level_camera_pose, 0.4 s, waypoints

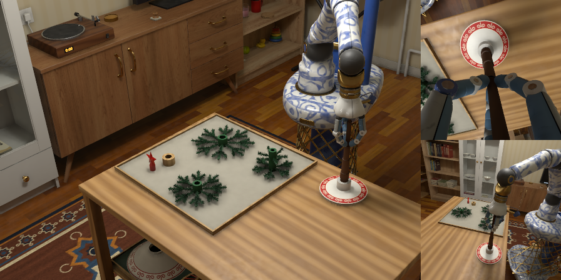R 369 931 1441, 1 99 -12, 1 -12 -99, 8, tips 0 -11 144, 10 8 145, -10 7 145. Base. Camera 1123, -3 53 85, 100 5 0
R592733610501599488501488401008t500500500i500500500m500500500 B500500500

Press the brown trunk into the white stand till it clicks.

R592733610501599490501490401000t500506498i489491494m510492494
